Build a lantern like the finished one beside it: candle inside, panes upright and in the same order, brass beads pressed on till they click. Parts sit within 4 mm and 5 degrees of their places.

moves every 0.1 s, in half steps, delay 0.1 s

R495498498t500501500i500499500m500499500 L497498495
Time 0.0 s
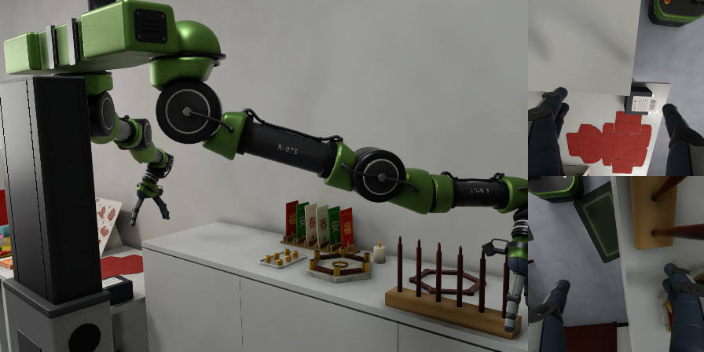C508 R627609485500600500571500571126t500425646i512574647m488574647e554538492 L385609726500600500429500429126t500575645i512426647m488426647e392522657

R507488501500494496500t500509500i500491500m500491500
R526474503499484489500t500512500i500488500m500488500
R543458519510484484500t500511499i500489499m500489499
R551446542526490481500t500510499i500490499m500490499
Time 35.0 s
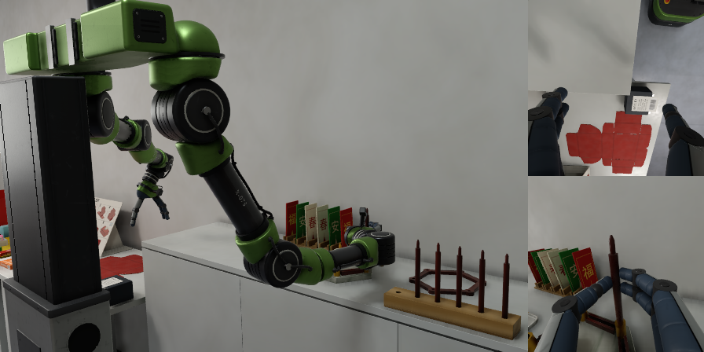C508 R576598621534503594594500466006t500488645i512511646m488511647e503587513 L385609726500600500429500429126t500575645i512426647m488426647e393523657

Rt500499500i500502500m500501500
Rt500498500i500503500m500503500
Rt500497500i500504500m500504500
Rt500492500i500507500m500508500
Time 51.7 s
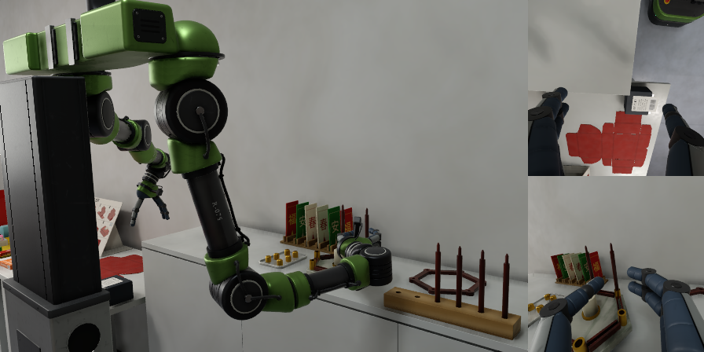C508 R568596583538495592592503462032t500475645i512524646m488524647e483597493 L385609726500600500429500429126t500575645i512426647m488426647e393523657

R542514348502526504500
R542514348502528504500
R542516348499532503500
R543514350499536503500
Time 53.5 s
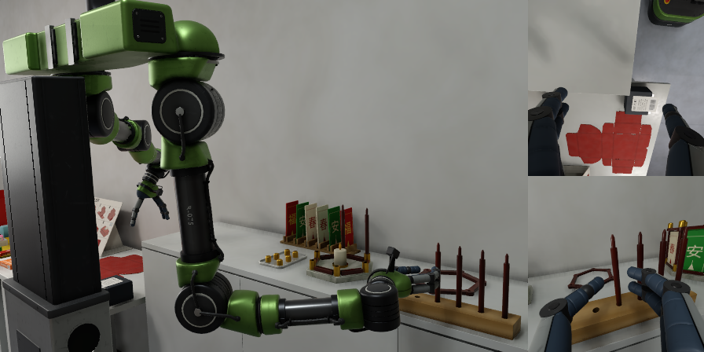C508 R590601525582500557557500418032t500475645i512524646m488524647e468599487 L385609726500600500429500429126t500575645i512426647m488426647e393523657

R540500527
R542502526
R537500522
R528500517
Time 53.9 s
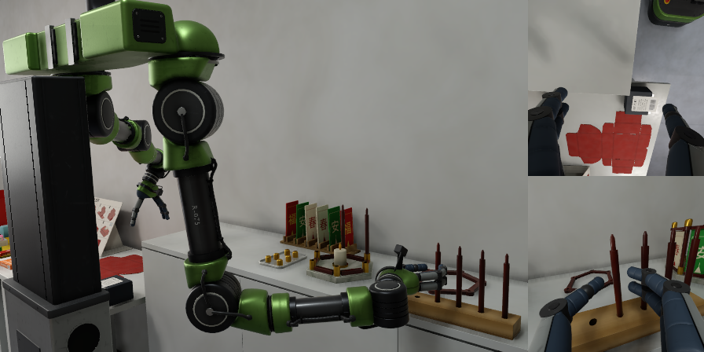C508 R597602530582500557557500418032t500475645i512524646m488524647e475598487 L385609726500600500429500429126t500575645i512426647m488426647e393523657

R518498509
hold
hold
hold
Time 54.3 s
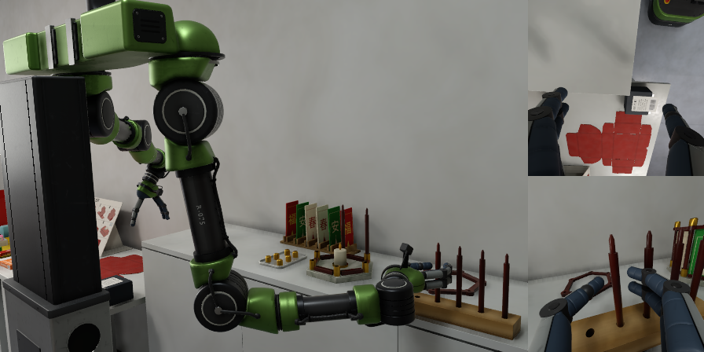C508 R599601531582500557557500418032t500475645i512524646m488524647e477598487 L385609726500600500429500429126t500575645i512426647m488426647e393523657

R501500497t500504500i500496500m500496500
Ri500495500m500495500
Rt500504500m500495500
Rt500504500i500495500m500495500
Rt500504500i500495500m500495500
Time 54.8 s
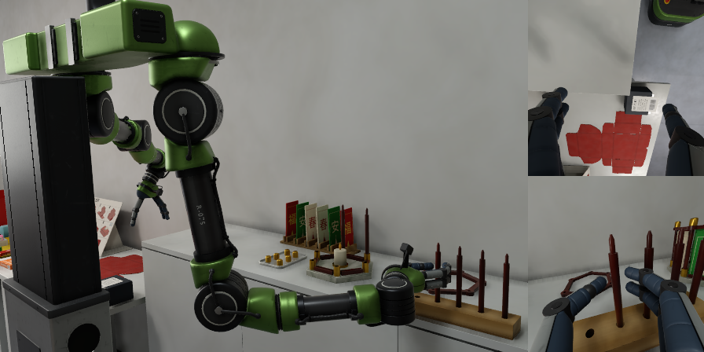C508 R599602532582500557557500418024t500479645i512520646m488520647e477598487 L385609726500600500429500429126t500575645i512426647m488426647e393523657

Rt500504500i500495500m500495500
Rt500504500i500495500m500495500
Rt500504500i500495500m500495500
Rt500504500i500495500m500495500
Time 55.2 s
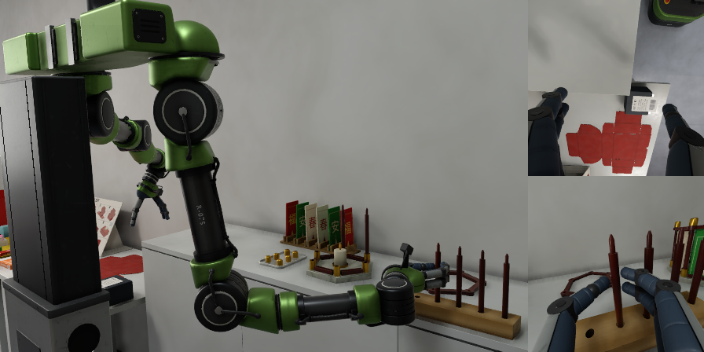C508 R599602532582500557557500418012t500484645i512513647m488514647e477598487 L385609726500600500429500429126t500575645i512426647m488426647e393523657

Rt500505500i500495500m500494500
Rt500502499i500498499m500497499
Rt500509496i500493497m500493497
Rt500515492i500489494m500489494
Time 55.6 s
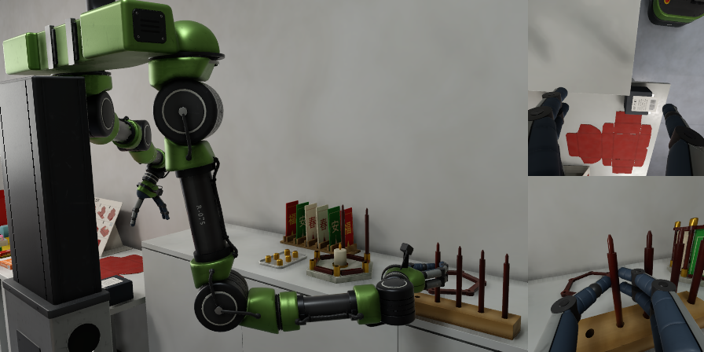C508 R599602531582500557557500418008t500486645i512511647m488511647e477598487 L385609726500600500429500429126t500575645i512426647m488426647e393523657

Rt500516492i500488494m500487494
Rt500516493i500487495m500487494
Ri500487495
R499498498t500515494
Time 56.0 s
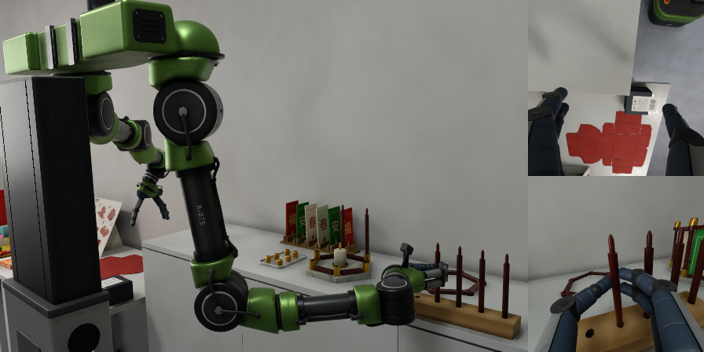C508 R599602532582500557557500418006t500487644i512511646m488511647e477598487 L385609726500600500429500429126t500575645i512426647m488426647e393523657

R499488498
R499474498
R500452496
R500436496
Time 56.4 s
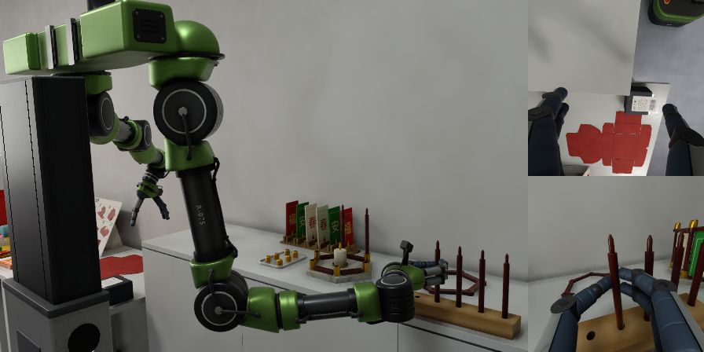C508 R599598532582500557557500418006t500487645i512511646m488511647e477598487 L385609726500600500429500429126t500575645i512426647m488426647e393523657

R500428496
R499432498502500499500
R499452498
hold
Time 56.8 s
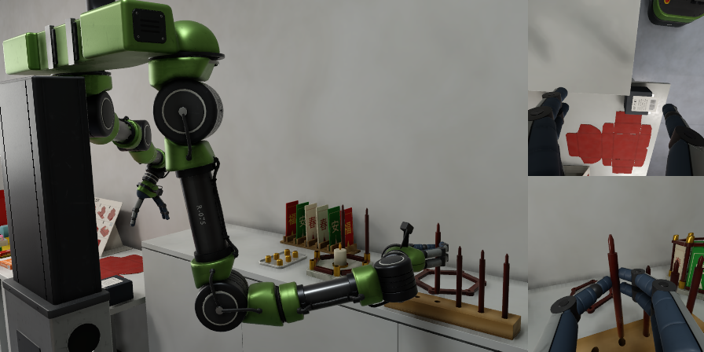C508 R599588532582500557557500418006t500487645i512511646m488511647e478598487 L385609726500600500429500429126t500575645i512426647m488426647e393523657

hold
hold
hold
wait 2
R491496518500494500500
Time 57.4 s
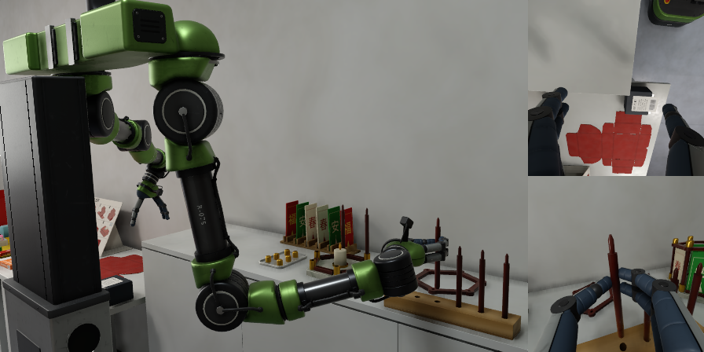C508 R599587532582500557557500418006t500487645i512511646m488511647e478598487 L385609726500600500429500429126t500575645i512426647m488426647e393523657

R482492544500488500500
R467486578500480500500
R457480603502474499500
R448478618502470499500
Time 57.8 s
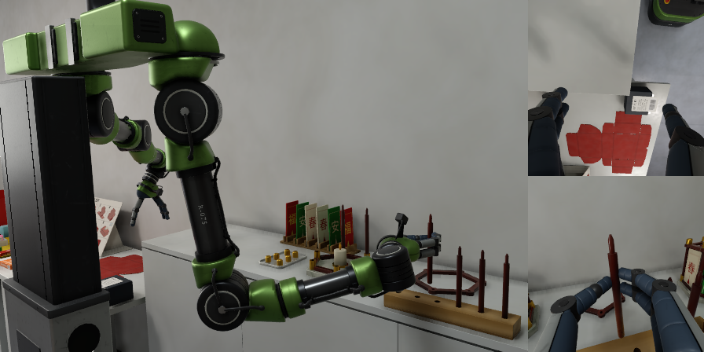C508 R595585542577500564564500423006t500487645i512511646m488511647e478598488 L385609726500600500429500429126t500575645i512426647m488426647e393523657

R444476627502468499500
R441476631502468499500
R442474633502468499500
R442474633504468498500
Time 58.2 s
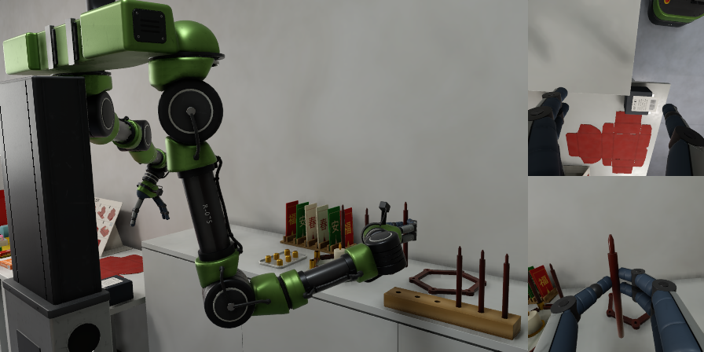C508 R586581564564499576576500436006t500487645i512511646m488511647e480598490 L385609726500600500429500429126t500575645i512426647m488426647e393523657

R442476633504468498500
R441480631504468498500
R443484625502470499500
R450496609498474501500
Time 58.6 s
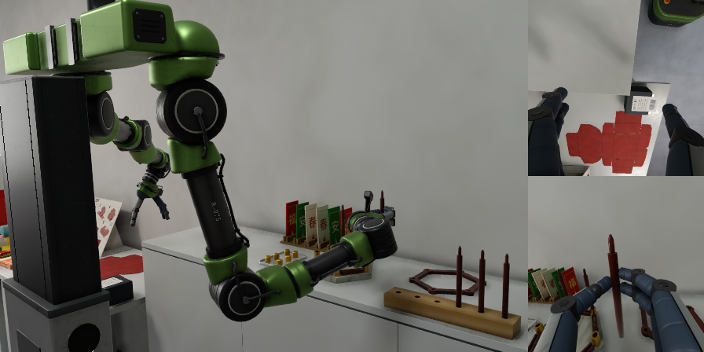C508 R576578587550497586586501450006t500487645i512511646m488511647e486596495 L385609726500600500429500429126t500575645i512426647m488426647e393523657

R460508586496480502500
R473522555495488503500
R485532529
R494526510
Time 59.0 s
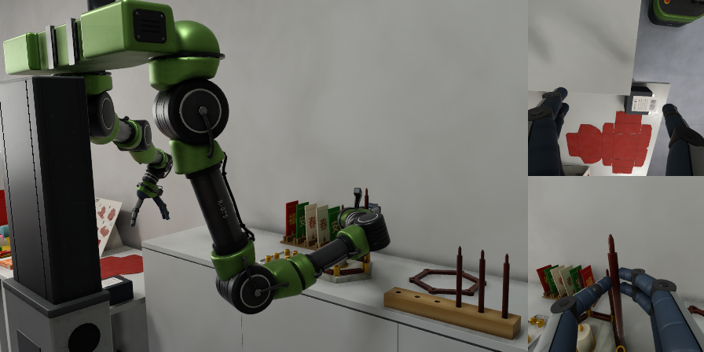C508 R571581599543499590590500457006t500487645i512511646m488511647e488595499 L385609726500600500429500429126t500575645i512426647m488426647e393523657

R498514501498498501500
hold
hold
hold
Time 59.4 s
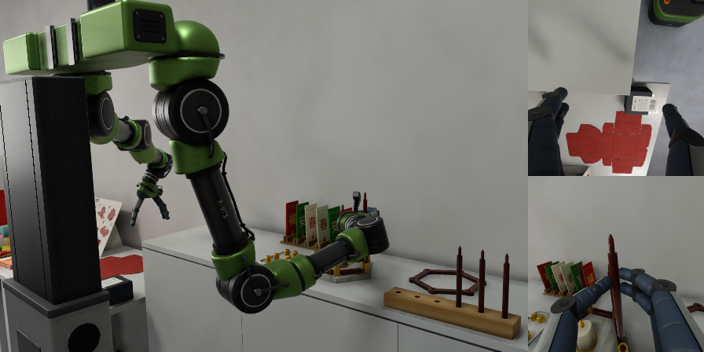C508 R571582599542500591591500458006t500487645i512511646m488511647e488595499 L385609726500600500429500429126t500575645i512426647m488426647e393523657

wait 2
R501514497
R501528497
R501538497
R501538497499500498500
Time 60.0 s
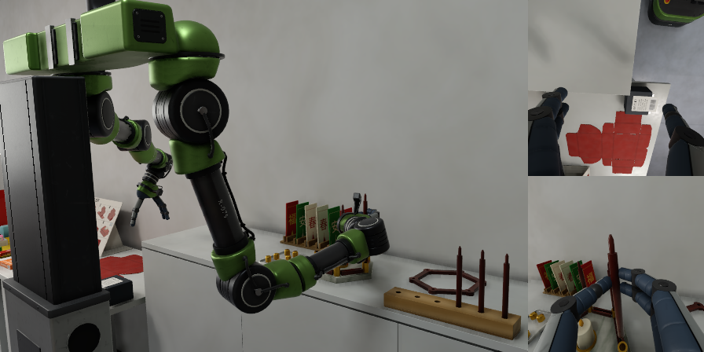C508 R571585599542500591591500458006t500487645i512511646m488511647e488595499 L385609726500600500429500429126t500575645i512426647m488426647e393523657

R500534496
R500528496
R500522496
R500518496
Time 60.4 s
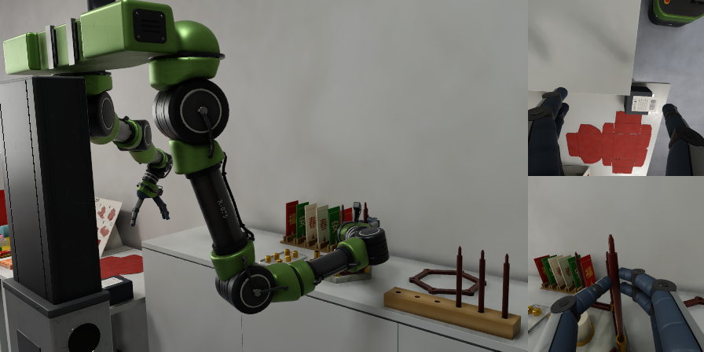C508 R571591599542501591591500458006t500487645i512511646m488511647e488595499 L385609726500600500429500429126t500575645i512426647m488426647e393523657

hold
hold
hold
R499500498
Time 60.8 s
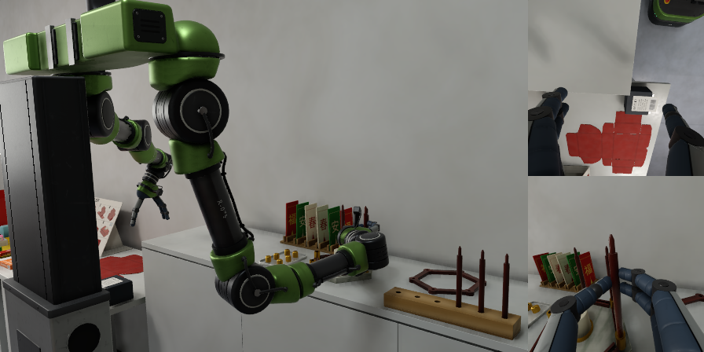C508 R571593599542501591591500458006t500487645i512511646m488510646e488595499 L385609726500600500429500429126t500575645i512426647m488426647e393523657

hold
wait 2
R500514496t500514494i500486494m500486494
R500530496
R500536496
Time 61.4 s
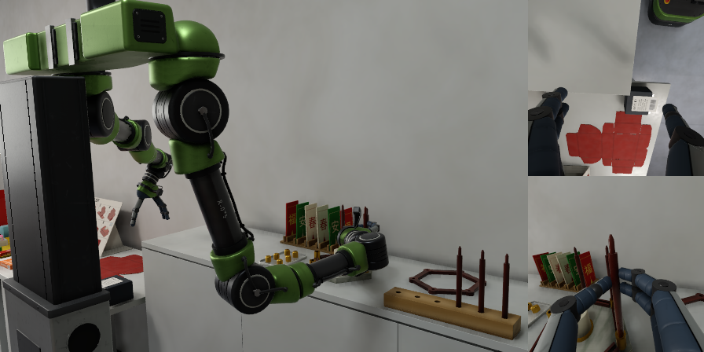C508 R571594599542501591591500458006t500487645i512511646m488510646e488595499 L385609726500600500429500429126t500575645i512426647m488426647e393523657

R501530497
R501518497
hold
hold
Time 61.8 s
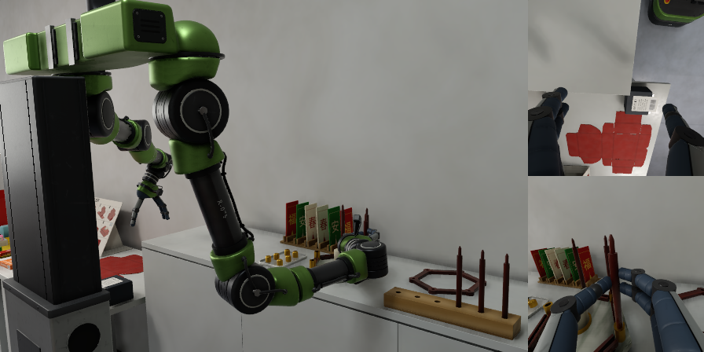C508 R571599599542501591591500458006t500487645i512511646m488510646e488595499 L385609726500600500429500429126t500575645i512426647m488426647e393523657

hold
hold
Rt500507497i500493497m500493497
Rt500499500i500499500m500499500
Rt500499500i500502500m500502500
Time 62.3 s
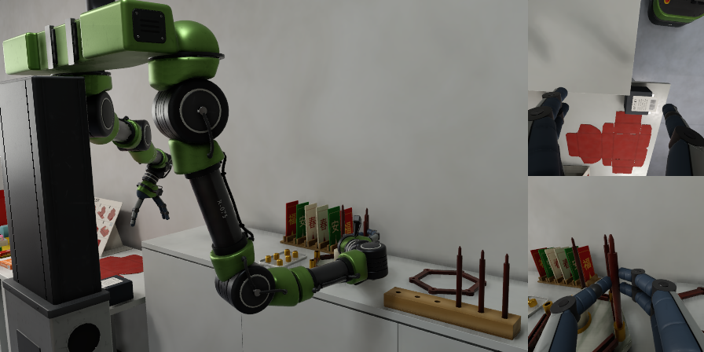C508 R571599599542501591591500458008t500486645i512511646m488511647e488595499 L385609726500600500429500429126t500575645i512426647m488426647e393523657

Rt500498500i500503500m500503500
Rt500497500i500504500m500504500
Rt500492500i500509500m500509500
Rt500491500i500510500m500511500
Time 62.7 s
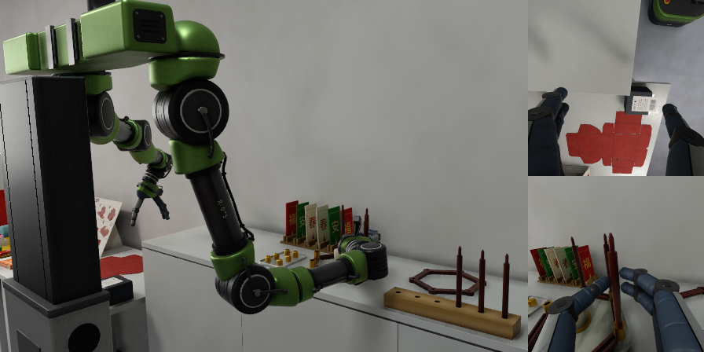C508 R571599599542501591591500458014t500483645i512514647m488514647e488595499 L385609726500600500429500429126t500575645i512426647m488426647e393523657

Rt500494500i500508500
hold
hold
hold
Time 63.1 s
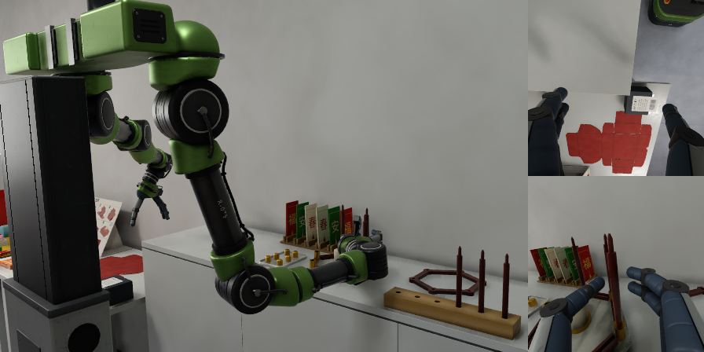C508 R571599599542501591591500458031t500476645i512523647m488524647e488595499 L385609726500600500429500429126t500575645i512426647m488426647e393523657

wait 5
R492486479
R486474462
R486468443504502500500
R493470430507506501500
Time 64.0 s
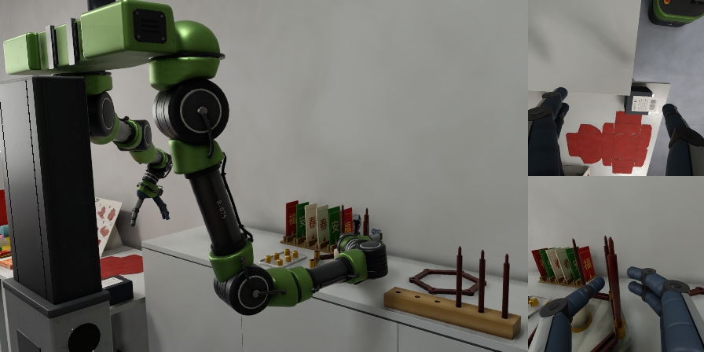C508 R570597596542501591591500458031t500476645i512524647m488524647e485596497 L385609726500600500429500429126t500575645i512426647m488426647e393523657

R513482412509514500500
R533494393509520500500
R550506378507528501500
R562514370506534504500
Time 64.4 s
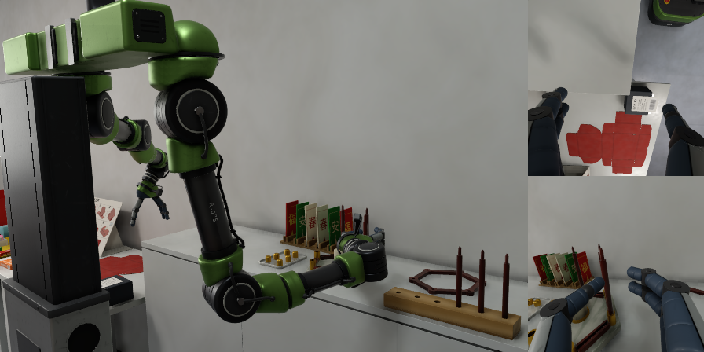C508 R572594582549497587587502451031t500476645i512524647m488524647e479598492 L385609726500600500429500429126t500575645i512426647m488426647e393523657

R565520364504538505500
R564520362504538505500
R559520360504534503500
R555518358501530502500
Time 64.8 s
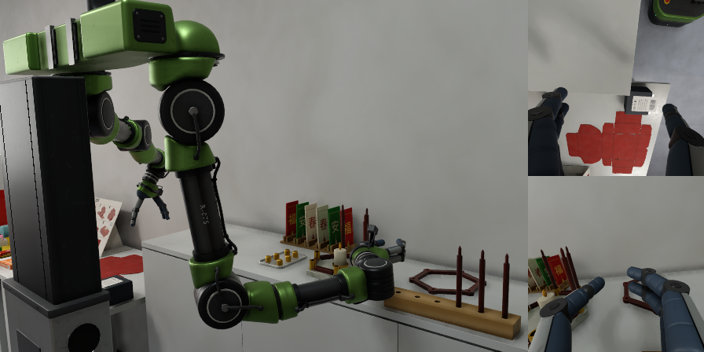C508 R582597560565496576576505435031t500476645i512524647m488524647e475598489 L385609726500600500429500429126t500575645i512426647m488426647e393523657

R549518354498524501500
R547516353496518500500
R546514356493522499500
R545512367491528500500
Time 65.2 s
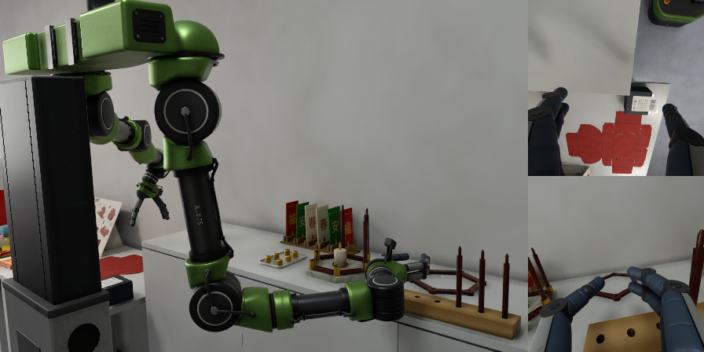C508 R591600537574497567567504426031t500476645i512524647m488524647e475598487 L385609726500600500429500429126t500575645i512426647m488426647e393523657

R541510391493534499500
R536506418495534498500
R525502450496524500500
R513500476497514499500
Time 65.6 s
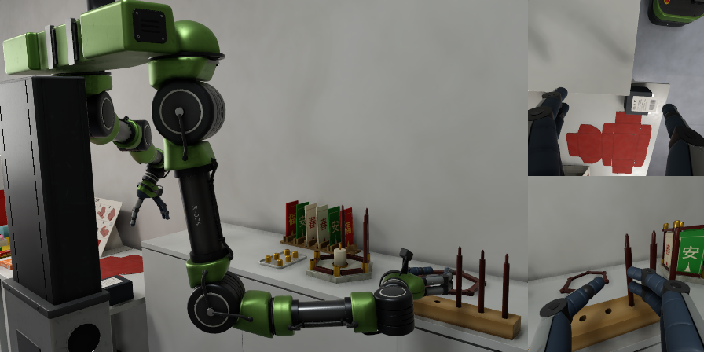C508 R597601519585499553553501415031t500476645i512524647m488524647e474598486 L385609726500600500429500429126t500575645i512426647m488426647e393523657

hold
hold
hold
hold
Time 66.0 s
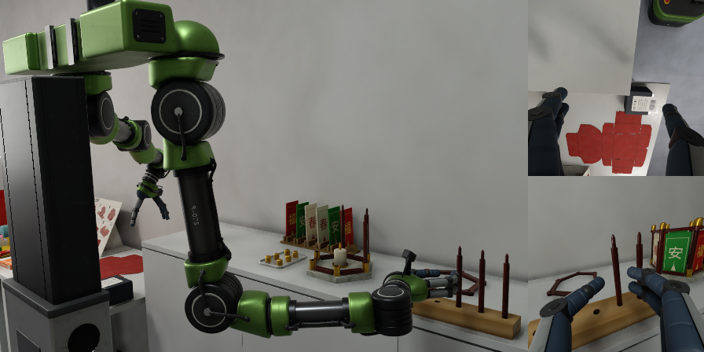C508 R598602518587500550550500413031t500476645i512524647m488524647e473599486 L385609726500600500429500429126t500575645i512426647m488426647e393523657

hold
R516500506
R531500514
R544500521
R544500523
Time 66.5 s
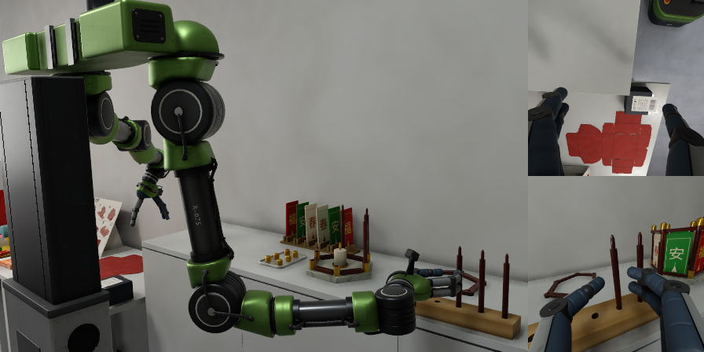C508 R601601519587499550550500413031t500476645i512524647m488524647e475598486 L385609726500600500429500429126t500575645i512426647m488426647e393523657

R539500521
R530500516
R518498509
hold
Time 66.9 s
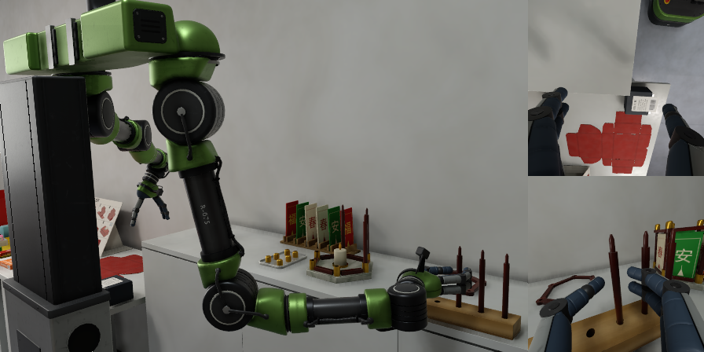C508 R608602523587499550550500413031t500476645i512524647m488524647e481598486 L385609726500600500429500429126t500575645i512426647m488426647e393523657

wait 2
R501500497
hold
Rt500504501i500495500m500495500
hold
Rt500504500i500495500m500495500
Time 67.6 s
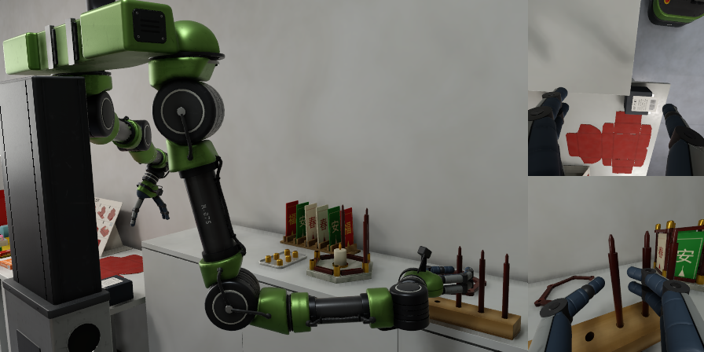C508 R608602523587499550550500413027t500477646i512522647m488522647e483597486 L385609726500600500429500429126t500575645i512426647m488426647e393523657

Rt500506500i500495500m500495500
Rt500506500i500495500m500495500
Rt500505500i500495500m500495500
Rt500506500i500495500m500495500
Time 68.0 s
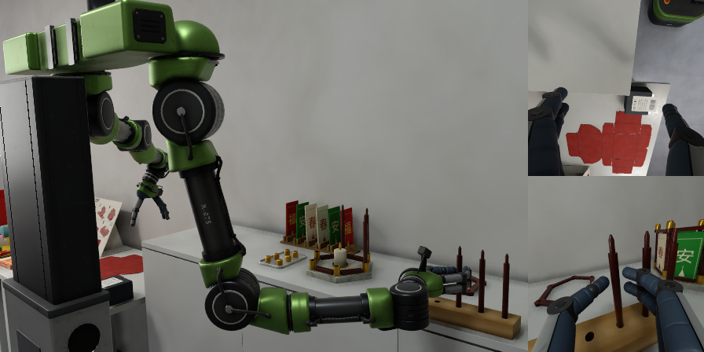C508 R608602523587499550550500413016t500483646i512516647m488517647e483597486 L385609726500600500429500429126t500575645i512426647m488426647e393523657

Rt500506500i500495500m500495500
Rt500503500i500494500m500494500
Rt500504498i500497499m500497499
Rt500510495i500492496m500493496
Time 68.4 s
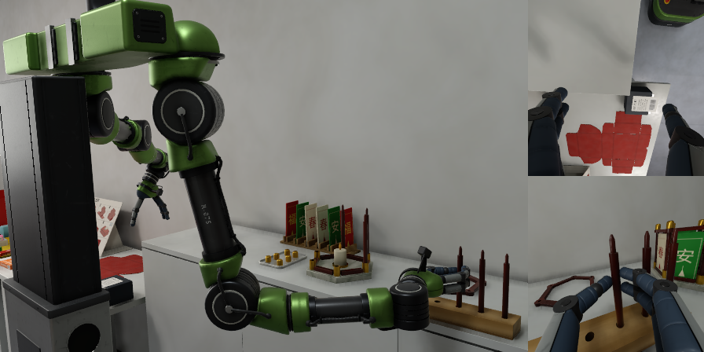C508 R608602523587499550550500413009t500487647i512512648m488512648e483597486 L385609726500600500429500429126t500575645i512426647m488426647e393523657

Rt500517491i500488494m500489494
Rt500518491i500487494m500487494
Rt500516492
R499492498
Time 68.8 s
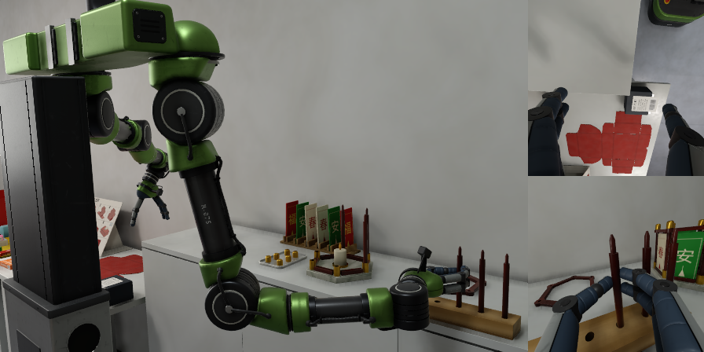C508 R608602523587499550550500413006t500489645i512512647m488512646e483597486 L385609726500600500429500429126t500575645i512426647m488426647e393523657

R498480496
R498462496
R500444496
R501432497
